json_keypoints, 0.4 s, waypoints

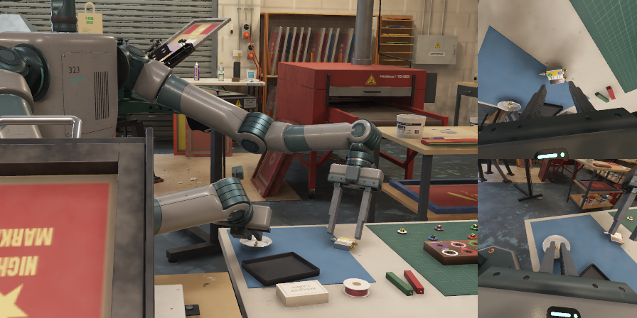R 580 50 41, -13 81 -58, 99 16 0, 13. L 771 168 44, -3 -50 -87, 100 -5 0, 58. Camera 1078 -1106 502, -42 88 -21, 90 43 2
{"right": {"points": [595.0, -47.3, 110.3, 563.1, 47.0, 41.2, 596.1, 52.3, 41.3]}, "left": {"points": [774.5, 227.9, 147.9, 810.4, 166.4, 43.7, 732.6, 170.1, 43.8]}}

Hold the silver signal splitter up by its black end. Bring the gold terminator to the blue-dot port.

{"right": {"points": [591.7, -31.8, 90.6, 559.7, 61.9, 20.7, 592.7, 67.2, 20.7]}, "left": {"points": [774.0, 211.8, 123.6, 809.7, 150.0, 19.4, 731.0, 154.4, 19.6]}}
